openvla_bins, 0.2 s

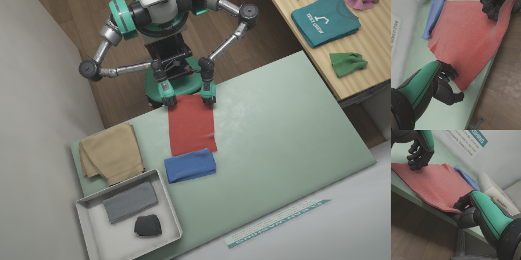R -123 -160 1291, 12 50 86, 37 78 -50, 0, tips 17 47 119, 21 60 124, 4 60 124, -13 58 122, -27 60 109. L 73 -191 1290, 26 12 96, 14 -99 8, 44, tips 15 -17 124, 21 -77 125, 4 -76 125, -13 -77 121, -28 -79 109. Base. Camera 1206, -2 -29 -96

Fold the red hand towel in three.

128 128 127 128 128 128 0 129 130 127 128 126 127 128 127 128 128 127 128 128 127 128 128 128 128 128 128 128 118 128 128 128 128 128 128 128 128 128 128 128 128 128 128 128 128 128 128
